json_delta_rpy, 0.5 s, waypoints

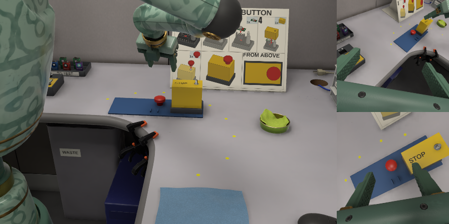R 443 -379 168, 51 -11 -85, -30 -95 -6, 66. L 393 88 285, 44 -75 -49, -85 -52 4, 110. Base. Camera -666 -450 625, 87 4 -49, 5 -100 0

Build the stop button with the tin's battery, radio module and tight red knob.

{"right": {"position": {"x": 43.5, "y": 47.0, "z": -44.1}, "rotation": {"roll": 7.1, "pitch": 15.7, "yaw": -10.1}}, "base": {"forward": 0.1, "left": -0.2, "turn_left": 0.0}}
